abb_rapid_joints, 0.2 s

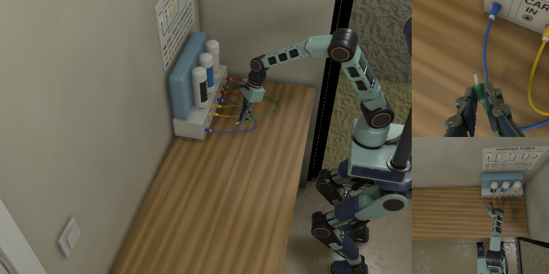R joints -18 25 -28 103 33 46 -66, 566 18 99, 23 18 -96, 63 -78 0, 13. Torso joints 272. Base. Camera 262 1455 1472, 22 -67 -71, -96 -26 -6
MoveAbsJ [-18.2,25.0,-27.8,103.4,32.8,46.4,-66.2], vmax, fine, tool0;
g_MoveTo 13.5;
Set_torso [272.5];
Set_base [0.0,0.0,0.0];

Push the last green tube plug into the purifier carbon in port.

MoveAbsJ [-22.2,28.9,-32.4,98.9,33.2,45.1,-50.0], vmax, fine, tool0;
g_MoveTo 0.0;
Set_base [0.2,0.0,0.0];
